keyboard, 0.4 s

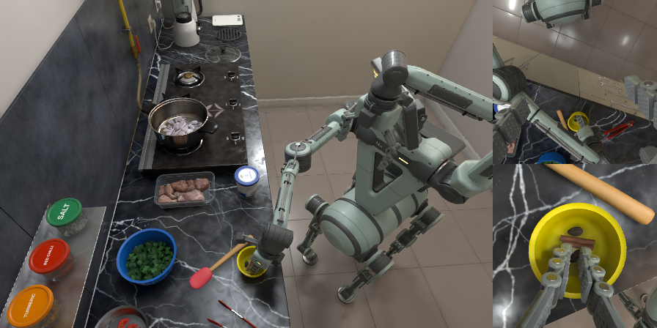R 28 920 405, -19 97 12, 54 1 84, 11. L 295 579 558, 0 100 0, 60 0 -80, 116. Camera 1786, 0 74 67, 100 0 0

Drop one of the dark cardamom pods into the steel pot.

R> f3 i1 e2
